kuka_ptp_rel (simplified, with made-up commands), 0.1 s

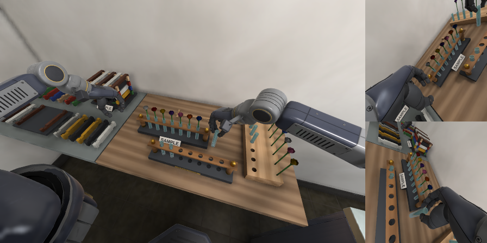R joints 33 90 -87 100 76 -59 23, 487 -12 194, 0 -1 -100, 67 74 0, 11, tips 15 32 124, 23 60 125, 6 58 125, -10 40 63, -21 40 57. L joints 91 97 -87 94 113 -58 -26, 451 410 228, 0 0 -100, -91 42 0, 32, tips 14 -23 124, 24 -70 125, 6 -70 125, -10 -40 66, -22 -39 59. Torso joints 549. Base. Camera 110 23 630, 66 19 -73, 27 -96 0

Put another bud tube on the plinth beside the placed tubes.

R: PTP_REL {A1 -4.05, A2 0.69, A3 0.53, A4 -0.50, A5 -1.38, A6 -2.03, A7 5.02}
R: GRIP(8.2)
L: GRIP(31.8)
